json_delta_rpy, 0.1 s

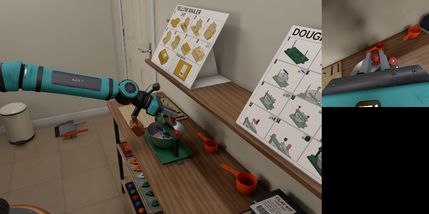R 865 24 200, 85 -14 -50, -16 -99 -1, 23. Base. Camera 557 -900 722, 23 86 -45, 96 -27 -2

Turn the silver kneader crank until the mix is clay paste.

{"arm": {"position": {"x": -18.4, "y": 11.9, "z": -0.7}, "grip": 0.16}}
